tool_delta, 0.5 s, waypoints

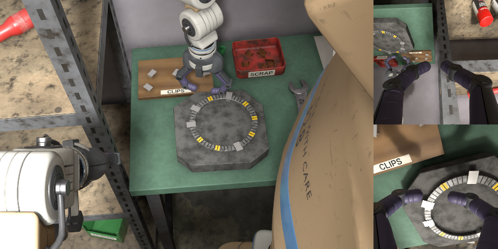R -5 829 644, 0 100 0, 96 0 -26, 33, tips 0 -26 132, 0 24 130. L -190 606 340, -4 83 56, -100 0 -7, 14, tips 0 15 146, 0 -15 147. Base. Camera 896, -5 83 55, 100 6 0

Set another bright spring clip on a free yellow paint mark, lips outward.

R595479516500500432499t500502498i500500500 L500500500500500500501t500500500i500500500 B500500500
